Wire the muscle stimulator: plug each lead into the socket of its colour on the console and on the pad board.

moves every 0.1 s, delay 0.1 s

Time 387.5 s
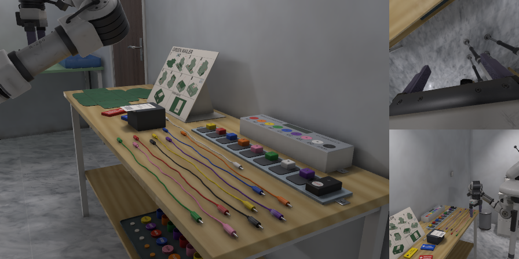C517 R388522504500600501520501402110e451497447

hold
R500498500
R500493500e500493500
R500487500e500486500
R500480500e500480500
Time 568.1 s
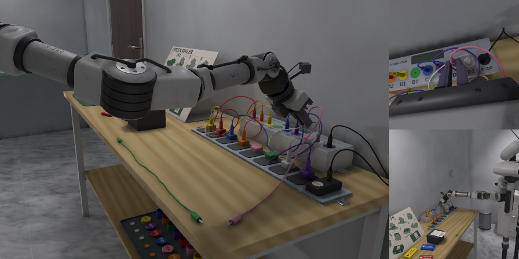C517 R579566476563570533547499412011e471527401

R498507498
R501507501
R503505504
R503502506
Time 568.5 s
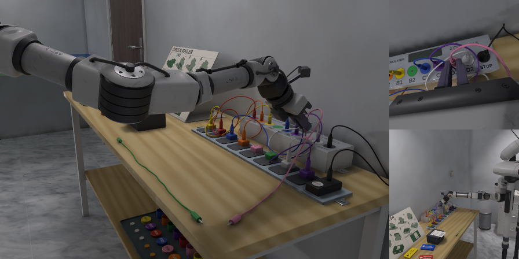C517 R579568476563570533547499412011e470529400

R504501506
R504500505
R503500504
hold
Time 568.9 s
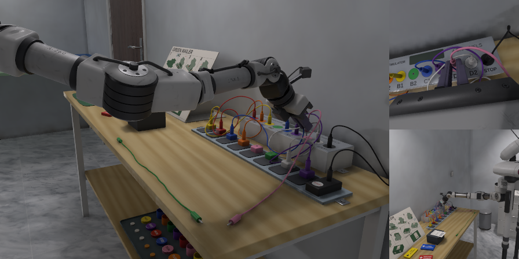C517 R580569478563570533547499412011e471528403

R500499501
hold
hold
R500501500
R500503500
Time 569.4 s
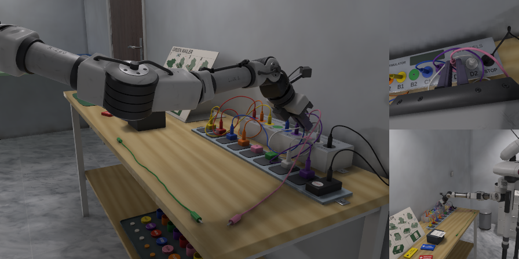C517 R580569478563570533547499412011e471528403

R500506500
R500509500
R500511500
R500514500499500501500
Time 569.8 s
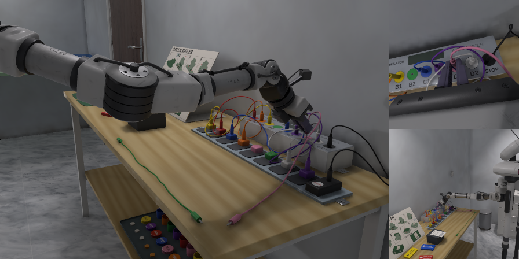C517 R580571478563570533547499412011e471529404

R500518500499500502500
R500519500498500503500
R500519500
R500513500
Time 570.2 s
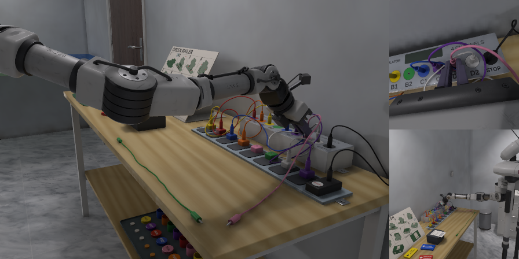C517 R580574478563570533547498412011e471531405

R500506500499500502500e501497501
R500499500500500501500e501494497
R500498500500500500500e501496498
hold
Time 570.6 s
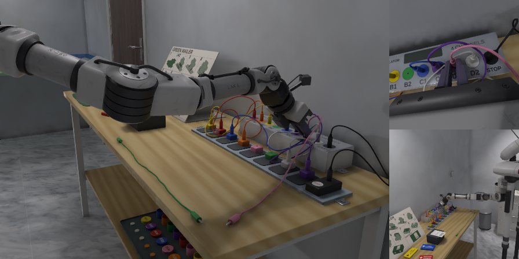C517 R580574478563570533547499412011e471530404

hold
hold
hold
R500497500
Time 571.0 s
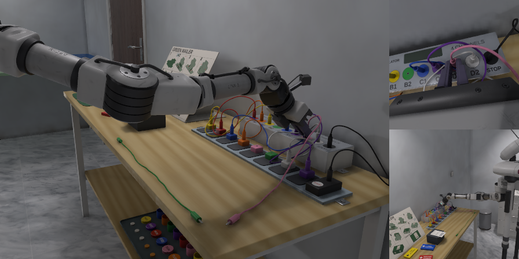C517 R580574478563571533547499412011e471530404

hold
hold
hold
hold
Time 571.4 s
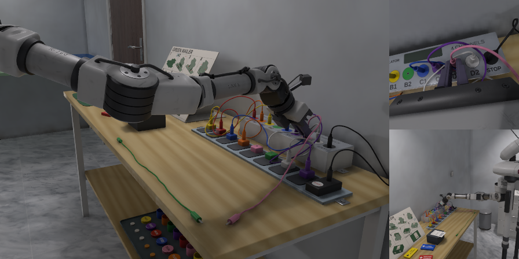C517 R580574478563571533547499412011e471530404

hold
R500497500500500499511
hold
hold
